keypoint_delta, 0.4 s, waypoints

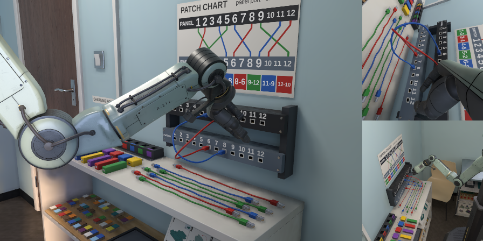R 161 213 822, 66 74 13, -23 3 97, 13, tips 19 33 149, 21 79 150, 8 52 90, -14 48 80. Base. Camera 411, 0 20 98, 100 0 0

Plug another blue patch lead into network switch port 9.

R498586503503480422536478430t500499500i500500500m500500499r500500500 B500500500
